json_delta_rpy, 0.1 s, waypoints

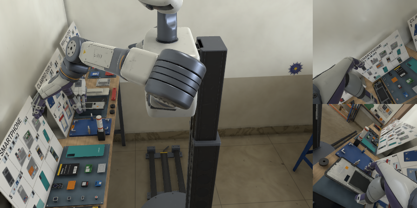R 470 -295 56, 0 2 -100, -3 100 2, 70, tips 15 5 125, 24 90 126, 6 90 125, -10 40 61, -21 39 55. L 390 260 400, 0 0 -100, -100 0 0, 96, tips 15 12 123, 21 -106 124, 4 -106 125, -13 -107 122, -28 -104 102. Base. Camera 104 1003 902, -1 -84 -55, -100 2 -2

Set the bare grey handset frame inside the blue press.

{"right": {"position": {"x": -5.0, "y": 29.9, "z": 32.9}, "rotation": {"roll": -0.1, "pitch": 0.2, "yaw": 0.0}, "grip": 0.58, "thumb": {"thumb_x": 0.7, "thumb_y": 19.4, "thumb_z": -1.0}, "index": {"index_x": -0.9, "index_y": -9.6, "index_z": 0.2}, "middle": {"middle_x": -0.2, "middle_y": -10.9, "middle_z": -0.9}, "ring": {"ring_x": 0.0, "ring_y": 0.5, "ring_z": -2.7}, "little": {"little_x": 0.3, "little_y": 0.0, "little_z": -1.3}}, "left": {"position": {"x": 0.0, "y": 0.2, "z": -0.5}}}
